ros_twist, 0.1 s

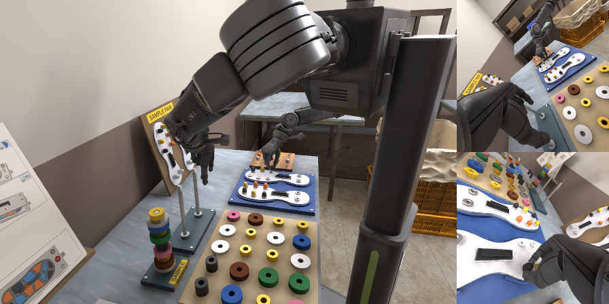R 348 -107 54, 0 0 -100, 26 96 0, 5, tips 13 27 104, 14 51 105, 5 37 53, -9 36 47, -18 35 42. L 263 341 238, 0 0 -100, -54 84 0, 38, tips 13 -5 104, 12 -73 105, 5 -36 63, -9 -33 55, -18 -33 50. Base. Camera -195 779 572, 61 -69 -40, -76 -65 -3

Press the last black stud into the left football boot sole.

right_twist: {linear: {x: 0.000, y: 0.000, z: 0.000}, angular: {x: 0.00, y: 0.00, z: 0.00}}
right_gripper: {position: 0.000}
right_thumb: {thumb_x: 0.000, thumb_y: 0.000, thumb_z: 0.000}
right_index: {index_x: 0.000, index_y: 0.000, index_z: 0.000}
right_middle: {middle_x: 0.000, middle_y: 0.000, middle_z: 0.000}
right_ring: {ring_x: 0.000, ring_y: 0.000, ring_z: 0.000}
right_little: {little_x: 0.000, little_y: 0.000, little_z: 0.000}
left_twist: {linear: {x: 0.000, y: 0.000, z: 0.000}, angular: {x: 0.00, y: 0.00, z: 0.00}}
left_gripper: {position: 0.037}
left_thumb: {thumb_x: 0.000, thumb_y: 0.000, thumb_z: 0.000}
left_index: {index_x: 0.000, index_y: 0.000, index_z: 0.000}
left_middle: {middle_x: 0.000, middle_y: 0.000, middle_z: 0.000}
left_ring: {ring_x: 0.000, ring_y: 0.000, ring_z: 0.000}
left_little: {little_x: 0.000, little_y: 0.000, little_z: 0.000}
cmd_vel: {linear: {x: 0.000, y: 0.000}, angular: {z: 0.00}}
